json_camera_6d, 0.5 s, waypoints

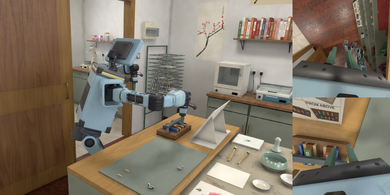R 265 187 1683, -4 96 27, -23 25 -94, 33. L -123 -81 2219, -4 96 26, 33 26 -91, 30. Base. Camera 742, 4 -96 -26
{"right": {"position": [0.265, 0.187, 1.683], "rotation": [0.972, 0.102, -0.213, -0.233, 0.252, -0.939], "gripper": 0.033}, "left": {"position": [-0.123, -0.081, 2.219], "rotation": [0.942, -0.046, 0.333, 0.333, 0.260, -0.907], "gripper": 0.030}, "base": [0.000, 0.000, 0.000]}

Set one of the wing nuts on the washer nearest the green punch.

{"right": {"position": [0.235, 0.256, 1.498], "rotation": [0.994, 0.022, 0.103, 0.093, 0.263, -0.960], "gripper": 0.033}, "left": {"position": [-0.123, -0.082, 2.219], "rotation": [0.942, -0.046, 0.333, 0.333, 0.261, -0.906], "gripper": 0.030}, "base": [0.000, 0.000, 0.000]}
